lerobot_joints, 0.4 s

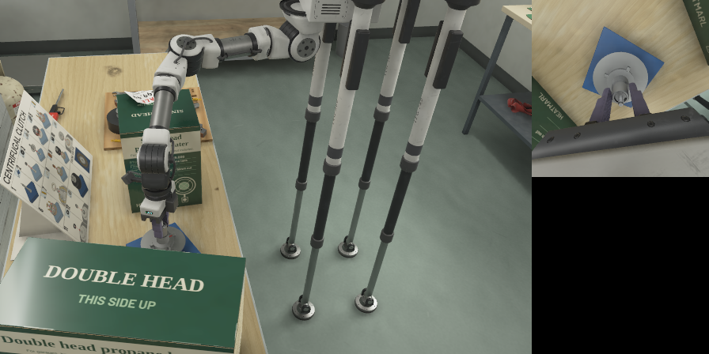R joints -15 94 -107 70 -80 76 103, 651 472 111, 0 0 -100, -33 -94 0, 31. Torso joints 676. Base. Camera 556 1378 1035, -14 -76 -64, -99 13 6
{"j1.pos": -15.5, "j2.pos": 93.6, "j3.pos": -106.9, "j4.pos": 69.8, "j5.pos": -80.4, "j6.pos": 75.6, "j7.pos": 102.9, "grip.pos": 28, "t1.pos": 676.5, "forward.pos": 0.0, "left.pos": 0.0, "turn_left.pos": 0.0}

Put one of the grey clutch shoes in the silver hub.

{"j1.pos": -14.8, "j2.pos": 96.3, "j3.pos": -105.2, "j4.pos": 70.9, "j5.pos": -78.7, "j6.pos": 77.9, "j7.pos": 103.0, "grip.pos": 28, "t1.pos": 676.5, "forward.pos": 0.1, "left.pos": -0.1, "turn_left.pos": 0.0}
